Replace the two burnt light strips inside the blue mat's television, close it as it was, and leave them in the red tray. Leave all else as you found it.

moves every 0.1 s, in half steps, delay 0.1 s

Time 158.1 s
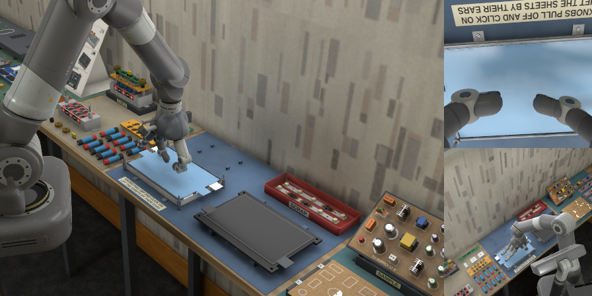C530 R469705584500600500436500577032t500471658i530625657m500527660r470620661e431567525

R538500442500426500500
R538500442500426500500e520502454
R540500442498428498500e520504454
R540500442498428498500e516506458
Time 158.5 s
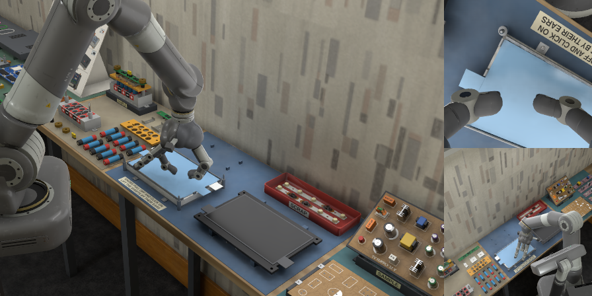C530 R478705571500600501404500529032t500471658i530625657m500527660r470620661e435567515

R538500444500426500500e514506458
R540500444500426500500
R536500448500436500500
R528500458500448500500
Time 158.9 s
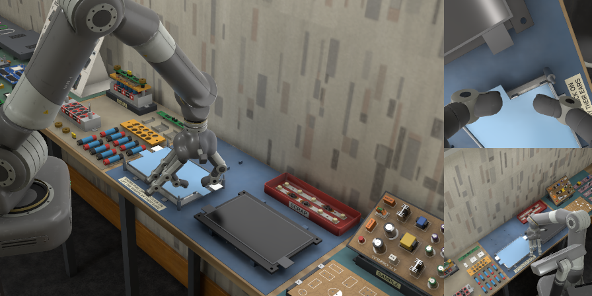C530 R487705558500600500403500474032t500471658i530625657m500527660r470620661e439568505

R522500466500456500500e516514460
R520502472498462500500e530524440
R514502478498472500500e536534430
R510502484500480500500e538540426
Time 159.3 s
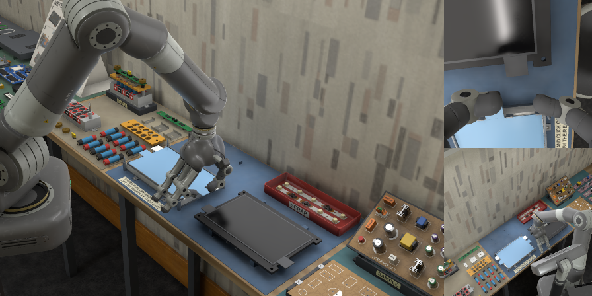C530 R492705551500600500417500444032t500471658i530625657m500527660r470620661e443572494

R508502486500484500500e539552420
R508502486500484500500e547572408
R508504490500488500500e541572420
R506510496e528548458
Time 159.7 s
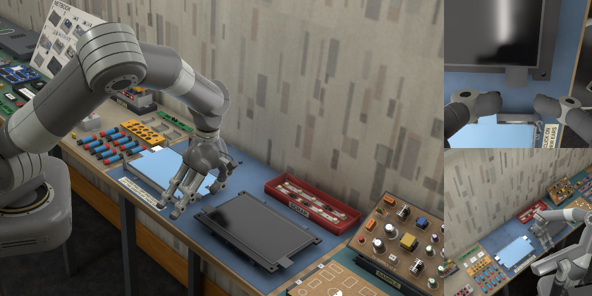C530 R494705548499600500425500434032t500471658i530625657m500527660r470620661e452584475

R500512502e516522486
R500506502
hold
hold
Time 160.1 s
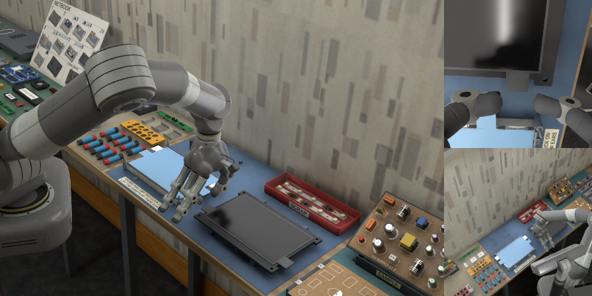C530 R494707548500600500426500433032t500471658i530625657m500527660r470620661e456590470

hold
R498524500
R498544500
R500538500
R500520500
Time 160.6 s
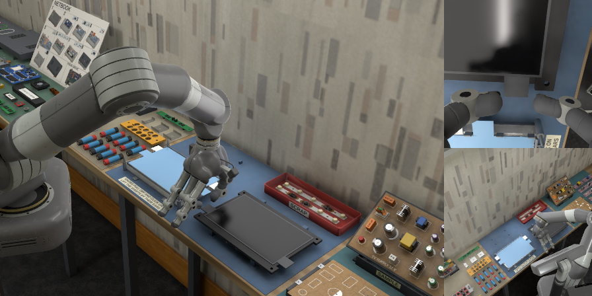C530 R494712548499600500426499433032t500471658i530625657m500527660r470620661e459592471

R500508500500500498500
R500504500
hold
Rm500501501
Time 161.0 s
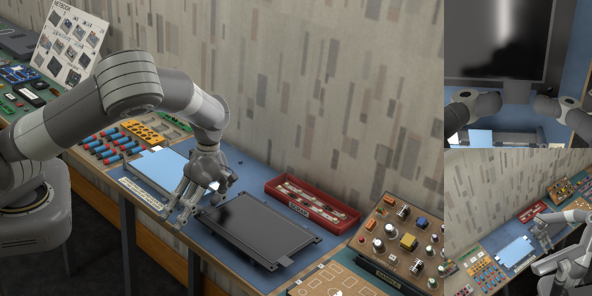C530 R494714548500600500426500433031t500471658i530625657m500526659r470620661e460593471

Rt500504500m500497501
Rt500505500m500496501
hold
Rt500501500m500496501
R502504500t500498500m500496501
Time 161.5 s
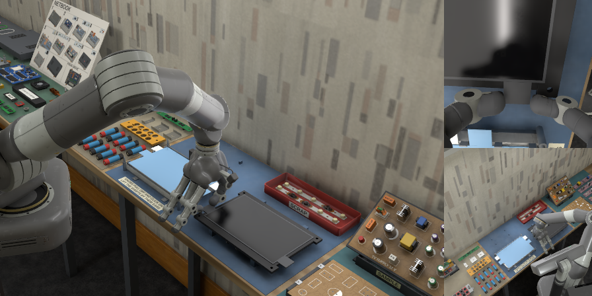C530 R494714548500600500426500433024t500475658i530625657m500523659r470620661e460593471

Rm500499501
Rt500502498i500499501m500498499r500504497
Ri500496503m500497498r500501499
Rt500504499i500495505m500496499r500499501
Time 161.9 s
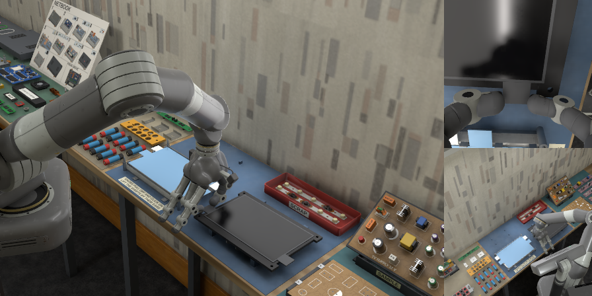C530 R494715548500600500426500433023t500474658i530625657m500520659r470621661e460593471

R500502498i500495504r500496503
R500498498502500500500i500493505r500495504
R500482498504500504500i500494505
R498468500506500506500i500494505r500495503
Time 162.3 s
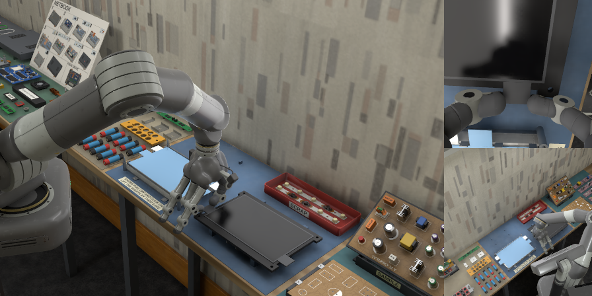C530 R494714548500600500426500433022t500475658i530618662m500520659r470618663e460593471

R484472518506500504500t500504499i500495504m500495498r500496503
R464484538504500502500i500498501r500494504e502498506
R444494560502498502500r500493505e512498526
R430498574500498500500i500499501r500494504e516494546
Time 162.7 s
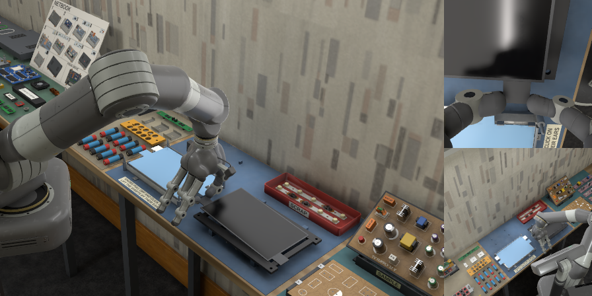C530 R490709552497600504426500433021t500475659i530612668m500520660r470613666e458592469

R427504578498498498500i500496502
R427510580498498498500i500497502r500499500
R427512580498498498500i500501499r500501499
R429512580498500498500i500501499r500502498
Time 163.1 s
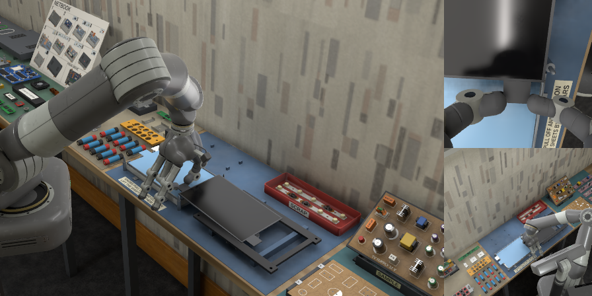C530 R474710569498600503427500432021t500475659i530609669m500520660r470607670e462591483

R427508580e519506582
R427502580e515510578
R427494580e508508576
R429490580502498502500e504508574
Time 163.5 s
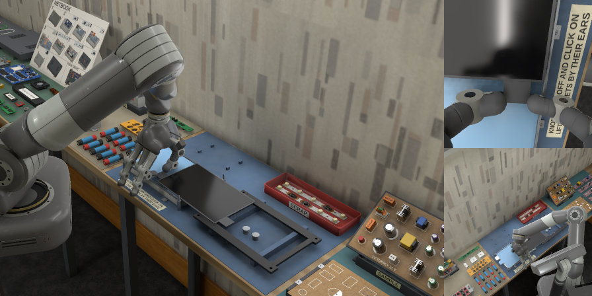C530 R458712587499600502426500432021t500475659i530610668m500520660r470609668e466592502

R429486578504498504500e500508570
R430484576506500504500e496508566
R442490564e496510558
R458496546e498510546
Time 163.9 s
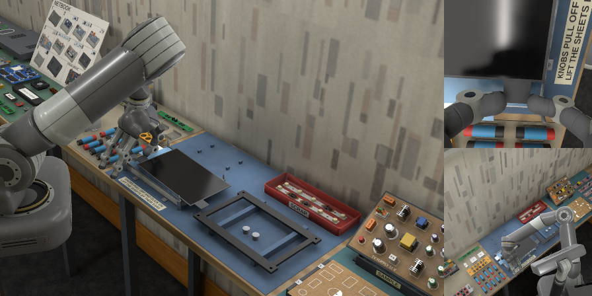C530 R442710605497600503426500432021t500475659i530610668m500520660r470609668e466593518

R478498522
R494500506r500501500
Rr500500501
Ri500497502r500497502
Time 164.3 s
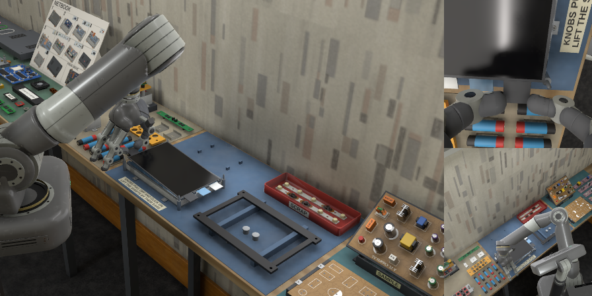C530 R436709611496600504426500432021t500475659i530610668m500520660r470610668e466595525

Ri500495503r500495503
R500504500498500498500i500495503
R500510500i500496502r500496502
R500510502496500496500
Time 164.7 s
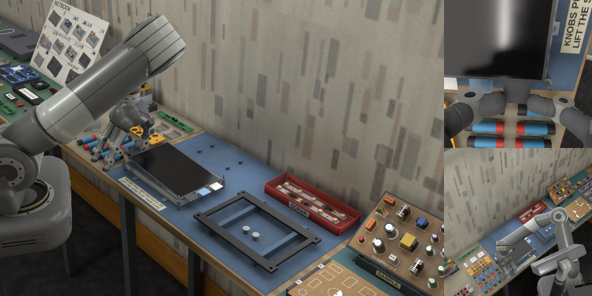C530 R436710611497600503426500432021t500475659i530605671m500520660r470606671e465595526

R500510500494500494500
R500512500
R498514500498500498500
R500508498i500499501r500499501
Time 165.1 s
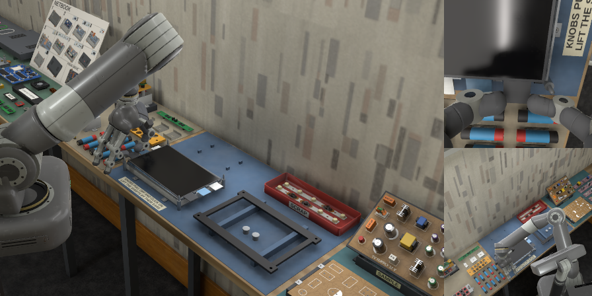C530 R436712611500600501426500432021t500475659i530604672m500520660r470603672e464595529

R500502500
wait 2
Rt500502499m500497499
Rt500499500m500499500
Rt500498500m500502500
Rt500497500m500503500
Rt500495500m500505500
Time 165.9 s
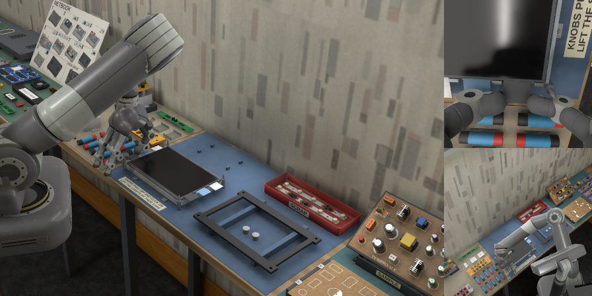C530 R436714611500600500426500432023t500474659i530603673m500521660r470603673e464595530

Ri500508495m500505500r500508495
Rt500498499i500514491r500514491
Ri500516489r500516489
Ri500514490r500514490
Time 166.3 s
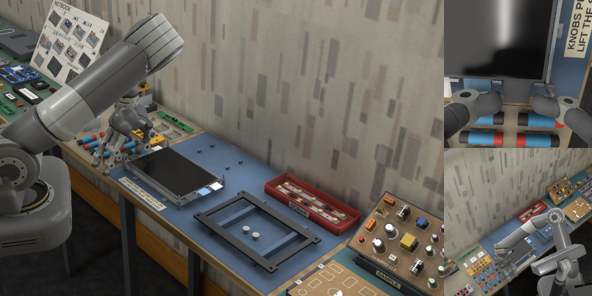C530 R436714611500600500426500432031t500471658i530612667m500526660r470612667e464595530

Ri500509493r500509493
Ri500505495r500505495
Ri500502498r500502498
Ri500503497r500503497
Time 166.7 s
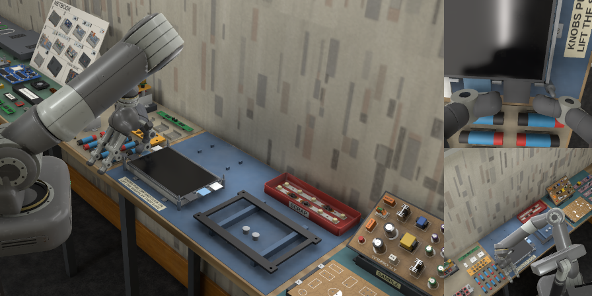C530 R436714611500600500426500432032t500471658i530622659m500526660r470622659e464595530

Rr500503497
Rr500505496
R500496500
R500488500i500504496
R508472492500508500500
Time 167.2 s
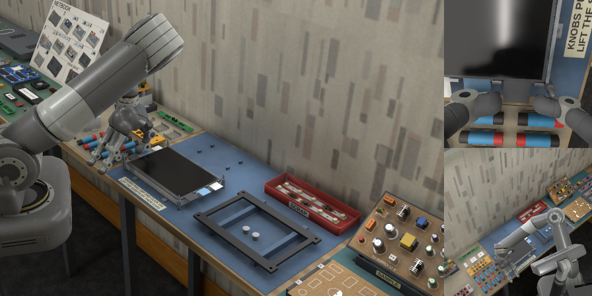C530 R436713611500600500426500432032t500471658i530622660m500526660r470622659e464595530

R522452480500522500500
R540450462500540500500
R558468446500558500500e492472430
R570486438500568500500e494480428
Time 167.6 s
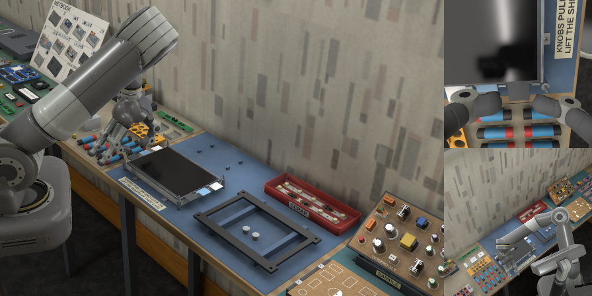C530 R441705607500600500416501446032t500471658i530622660m500526660r470624658e462589522

R576496434498572500500
R574498432498574500500
R574500434500574500500
R574500432500574500500
